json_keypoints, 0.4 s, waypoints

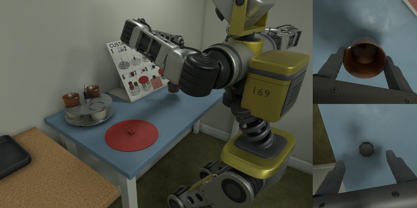R 352 -517 87, -1 0 -100, 97 24 -1, 73. L 399 -82 67, 1 -1 -100, 55 -83 1, 66. Base. Camera -244 647 463, 64 -61 -46, -69 -72 0
{"right": {"points": [352.5, -516.8, 207.2, 306.7, -527.7, 87.5, 396.9, -505.8, 87.0]}, "left": {"points": [398.1, -81.7, 186.9, 422.5, -118.1, 67.2, 375.0, -46.5, 66.6]}, "base": [0.0, 0.0, 0.000]}

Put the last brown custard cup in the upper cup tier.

{"right": {"points": [352.4, -516.9, 207.0, 306.6, -527.8, 87.3, 396.8, -505.8, 86.8]}, "left": {"points": [398.9, -58.6, 250.8, 421.7, -93.9, 131.1, 377.6, -24.6, 130.4]}}
